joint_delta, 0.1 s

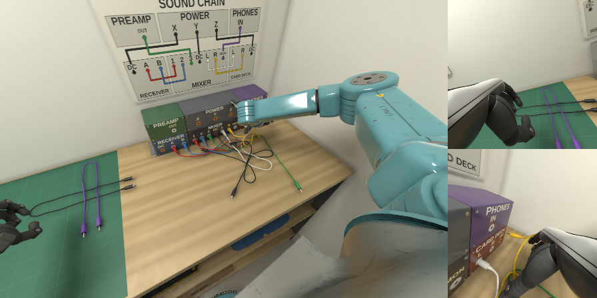R joints 97 58 -112 94 40 -89 151, 558 -487 66, 38 -17 -91, -11 -98 14, 78, tips 16 -12 123, 10 119 117, 6 43 74. L joints 31 54 -31 130 17 -69 78, 526 242 119, 38 -28 -88, -90 -32 -29, 12, tips 17 -28 107, 17 -66 108, 6 -44 74. Torso joints 273. Base. Head -33 45. Camera 152 -44 510, 59 -39 -71, -55 -84 0

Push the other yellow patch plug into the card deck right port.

R499491498498496479515503t500500500i497507494m500500500 L501499499498500501499499t499500500i500500500m500500500 B500500500 E499500
